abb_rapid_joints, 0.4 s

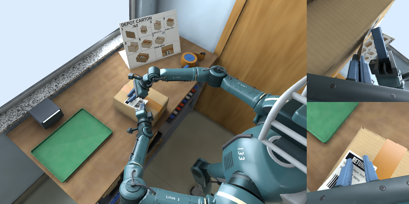R joints 80 15 -87 52 -89 51 -15, 678 -41 122, 38 42 -83, 75 -66 0, 24. L joints 81 27 -111 89 147 15 -127, 586 -39 130, 60 -74 -31, 48 3 88, 1. Torso joints 379. Base. Camera 252 453 1038, 28 -50 -82, -80 -59 9
T_ROB_R: MoveAbsJ [80.2,15.4,-86.9,52.1,-89.5,51.1,-14.8], vmax, fine, tool0;
T_ROB_R: g_MoveTo 23.9;
T_ROB_L: MoveAbsJ [81.1,26.8,-111.1,88.9,147.3,15.5,-126.9], vmax, fine, tool0;
T_ROB_L: g_MoveTo 1.5;
Set_torso [379.2];
Set_base [0.0,0.0,0.0];

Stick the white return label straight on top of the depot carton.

T_ROB_R: MoveAbsJ [79.6,15.3,-87.2,51.8,-89.6,50.8,-15.1], vmax, fine, tool0;
T_ROB_R: g_MoveTo 24.1;
T_ROB_L: MoveAbsJ [81.2,27.0,-111.2,89.0,147.3,15.4,-126.9], vmax, fine, tool0;
T_ROB_L: g_MoveTo 14.4;
Set_base [0.2,0.1,0.0];
